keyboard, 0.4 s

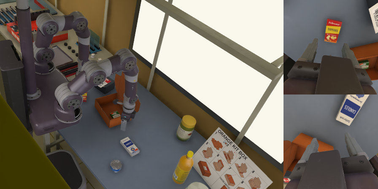R 125 1259 1160, 1 100 1, -30 1 -95, 78. L -170 1261 1429, 1 100 0, 100 -1 9, 71. Base. Camera 1358, 12 65 75, 98 -17 0

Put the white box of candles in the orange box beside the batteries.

R> d19 f1 s43 e16 x3
